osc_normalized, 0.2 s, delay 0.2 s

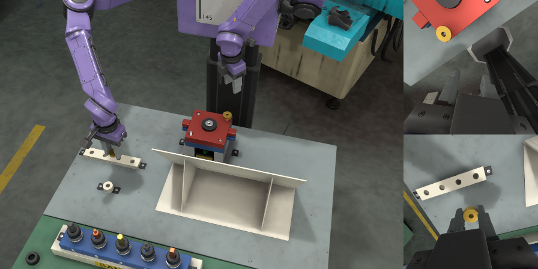R 570 -251 939, 1 0 -100, 13 99 0, 28. L 249 61 1014, -8 8 -99, -71 -71 0, 42. Base. Camera 1270 226 1975, -62 -17 -77, -26 97 0

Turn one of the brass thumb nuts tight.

[-0.153, 0.235, 0.089, 0.013, -0.002, 0.228, 0.98, 0.082, 0.002, 0.011, -0.012, -0.018, 0.231, 0.10, 0.000, 0.000, 0.000]
